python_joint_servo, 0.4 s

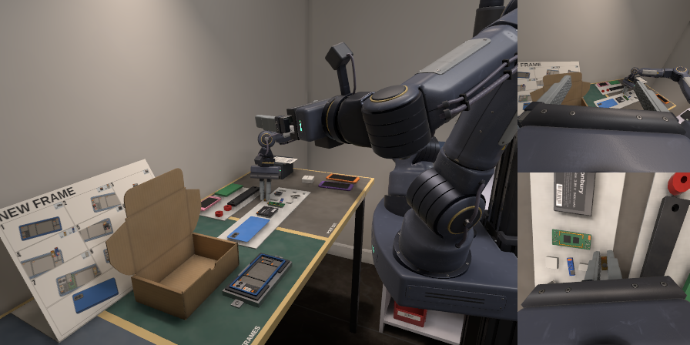R joints 44 63 53 72 126 -69 -78, 563 -297 23, 0 28 -96, 100 0 0, 11. L joints 28 -15 -20 111 67 88 75, 349 314 448, 69 -72 -7, -71 -70 10, 110. Torso joints 555. Camera 243 918 549, 26 -91 -32, -97 -26 -4
right.servo_j([0.766, 1.099, 0.924, 1.259, 2.198, -1.204, -1.354])
right.gripper.move(0.011)
left.servo_j([0.490, -0.268, -0.352, 1.939, 1.161, 1.536, 1.308])
left.gripper.move(0.110)
torso.move(0.555)

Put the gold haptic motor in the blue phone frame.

right.servo_j([0.764, 1.097, 0.925, 1.258, 2.199, -1.208, -1.353])
right.gripper.move(0.008)
